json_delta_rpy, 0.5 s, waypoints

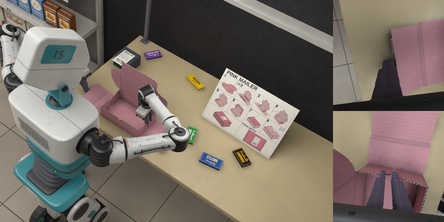R 480 -136 73, 18 1 -98, -98 -8 -18, 14. L 445 273 16, 10 -24 -97, 5 -97 25, 0. Base. Camera -507 -813 1635, 55 32 -77, 62 -78 11

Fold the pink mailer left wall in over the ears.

{"right": {"position": {"x": 1.7, "y": -0.5, "z": -10.1}, "rotation": {"roll": 0.1, "pitch": 0.1, "yaw": 0.0}}, "left": {"position": {"x": 3.4, "y": -31.9, "z": 39.8}, "grip": 0.31}, "base": {"forward": 0.0, "left": 0.1, "turn_left": 0.0}}
